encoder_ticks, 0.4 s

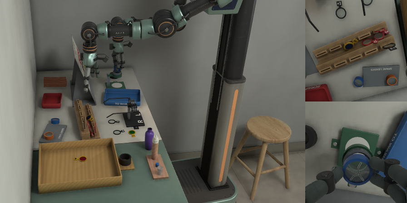R joints 2 3 92 3 -94 -100, 433 -257 132, 0 0 -100, -17 98 0, 33, tips 0 -25 145, 12 25 146, -12 25 146. L joints 49 -13 38 -9 -88 -105, 637 103 236, 0 0 -100, 43 90 0, 126, tips 0 75 145, 12 -74 147, -12 -74 147. Torso joints 945. Base. Camera 887 1695 1065, -28 -82 -50, -95 29 6
2071,2083,3094,2081,984,911,33,0,-25,145,12,25,146,-12,25,146,2607,1897,2480,1947,1046,851,126,0,75,145,12,-74,147,-12,-74,147,945,0,0,2048

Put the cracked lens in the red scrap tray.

1918,2160,3283,2156,949,928,18,0,-15,142,12,17,144,-12,18,144,2608,1897,2479,1947,1047,851,126,0,75,145,12,-74,147,-12,-74,147,945,0,0,2048
